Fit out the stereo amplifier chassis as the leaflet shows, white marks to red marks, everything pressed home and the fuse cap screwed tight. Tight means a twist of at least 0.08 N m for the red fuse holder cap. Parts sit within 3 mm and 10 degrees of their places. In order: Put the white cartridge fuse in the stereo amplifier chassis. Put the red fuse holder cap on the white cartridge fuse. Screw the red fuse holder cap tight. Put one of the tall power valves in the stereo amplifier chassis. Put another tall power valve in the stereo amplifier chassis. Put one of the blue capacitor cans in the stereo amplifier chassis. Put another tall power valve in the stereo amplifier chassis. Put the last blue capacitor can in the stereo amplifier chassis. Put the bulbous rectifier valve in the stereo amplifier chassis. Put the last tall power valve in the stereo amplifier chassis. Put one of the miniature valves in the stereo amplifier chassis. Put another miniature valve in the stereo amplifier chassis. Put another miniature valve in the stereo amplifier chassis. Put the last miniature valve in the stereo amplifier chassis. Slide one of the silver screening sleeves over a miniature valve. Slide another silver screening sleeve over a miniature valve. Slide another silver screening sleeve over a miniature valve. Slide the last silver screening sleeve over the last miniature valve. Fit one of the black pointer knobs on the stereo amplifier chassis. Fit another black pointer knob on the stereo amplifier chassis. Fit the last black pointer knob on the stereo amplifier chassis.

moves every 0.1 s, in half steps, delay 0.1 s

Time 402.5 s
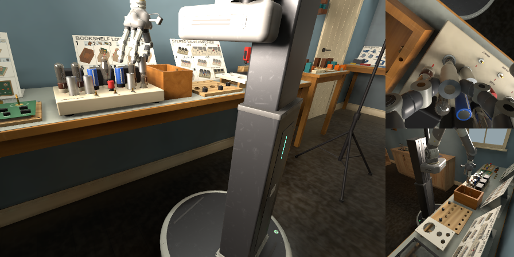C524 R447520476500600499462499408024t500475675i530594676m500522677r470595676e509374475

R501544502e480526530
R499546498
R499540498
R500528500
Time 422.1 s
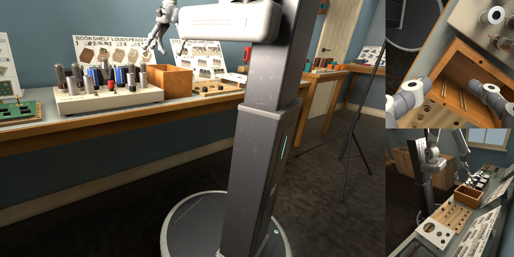C524 R478513494502600499406502534052t500462675i530624658m500537678r470625657e514363452

R539500538497416499500
R538500538497416499500e524504524
R539500536498414501500e526504523
R539500536498414501500e525502519
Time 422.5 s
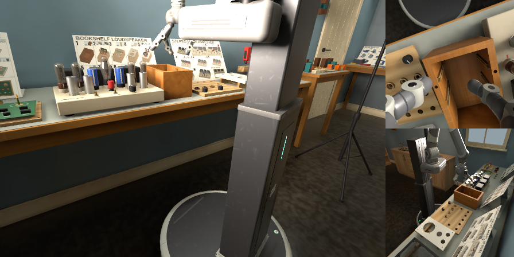C524 R486513502503600499405502470052t500462675i530624658m500537678r470624657e519364457

R537500536498416501500
R538500538498416501500
R543500537498418501500
R564500528500426500500
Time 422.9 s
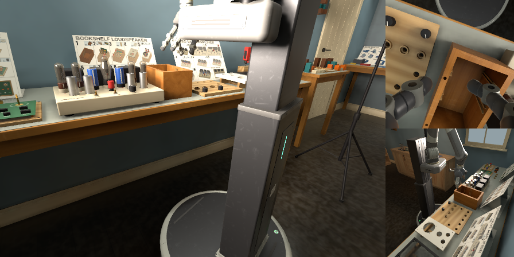C524 R495513510502600499443500418052t500462675i530624658m500537678r470624657e525365461

R586502519501438502500
R597518507501462504500
R593544495501488504500
R559578494
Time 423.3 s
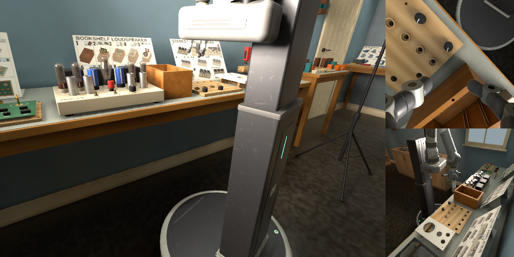C524 R513516513500600500478500403052t500462675i530624658m500537678r470624657e533365462

R522606497
R502618499
R498612501
R497590499502500499500i500501499
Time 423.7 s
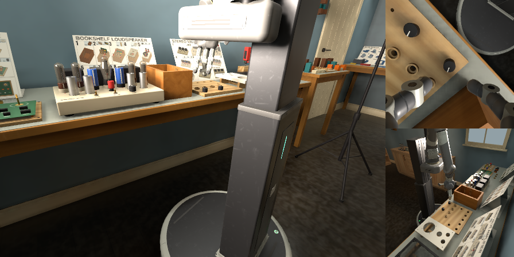C524 R519539513500600499477499403052t500462675i530624658m500536678r470624657e534375482

R497564499
R500532500
R500508500
hold
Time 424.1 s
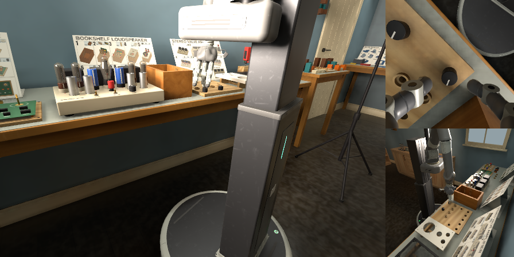C524 R519551513500600499477499403052t500462675i530623658m500536678r470624657e528385494

hold
R498512501t500503500m500496500
R498522501t500504500
R499526498m500496500
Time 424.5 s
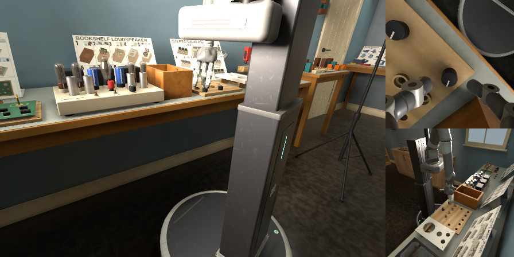C524 R519553513500600500477500403049t500463675i530623658m500535678r470624657e526386495

R499526498t500504500m500496500
R500522500t500500501m500501500
R500512500t500506499i500500499m500490498r500498502
R500506500t500502500i500501498m500498500r500500499
